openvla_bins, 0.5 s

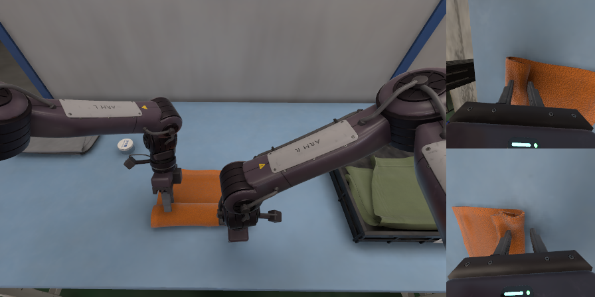R 33 215 638, -1 42 91, 5 90 -42, 39. L -161 164 654, 1 92 40, -4 -40 91, 29. Base. Head 0 49. Camera 646, 0 -66 -75

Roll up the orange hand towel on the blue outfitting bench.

128 128 128 128 128 128 91 128 121 119 146 127 129 81 128 128 128 128 128
